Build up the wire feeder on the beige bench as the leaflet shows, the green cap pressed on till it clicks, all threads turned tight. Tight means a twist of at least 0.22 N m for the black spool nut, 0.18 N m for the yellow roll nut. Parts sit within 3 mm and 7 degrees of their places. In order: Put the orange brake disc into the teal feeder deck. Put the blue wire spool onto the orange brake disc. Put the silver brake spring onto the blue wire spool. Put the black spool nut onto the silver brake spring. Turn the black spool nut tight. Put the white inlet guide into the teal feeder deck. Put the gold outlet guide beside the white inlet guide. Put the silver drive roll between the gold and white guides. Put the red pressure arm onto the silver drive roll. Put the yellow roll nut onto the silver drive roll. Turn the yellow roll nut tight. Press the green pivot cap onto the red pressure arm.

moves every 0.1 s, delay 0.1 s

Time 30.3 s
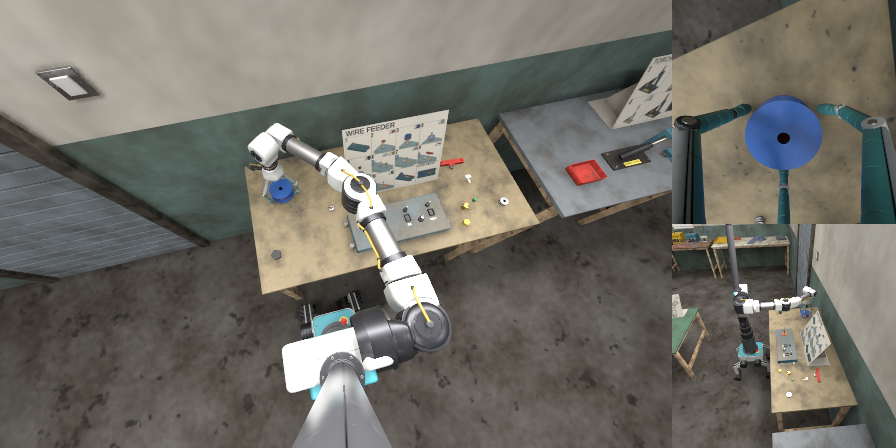C569 R440739380500600500560500580109t500439699i553531700m447530700e517661333

Rt500506500i496497500m504498500
Rt500506500i496497500m504498500
Rt500505500i496497500m504498500
Rt500505500i496498500m504498500
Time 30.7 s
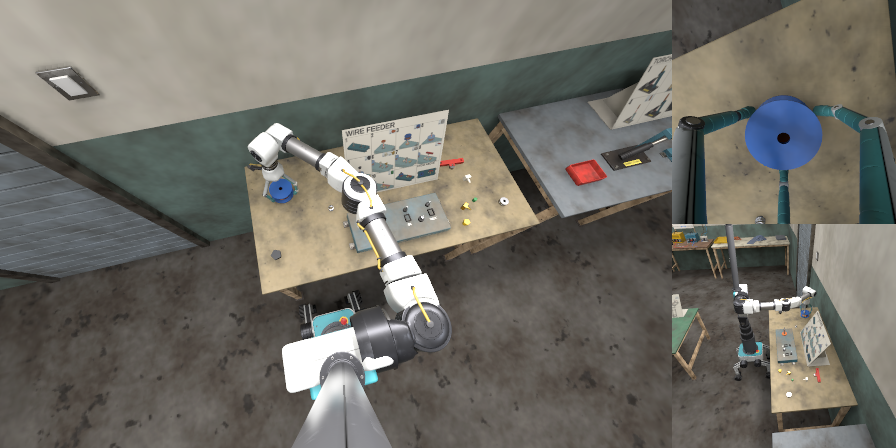C569 R440739380500600500560500580096t500448699i548527700m452528700e517661333

Rt500505500i496498500m504498500
Rt500505500i496498500m504498500
Rt500505500i496498500m504498500
Rt500505500i496497500m504497500
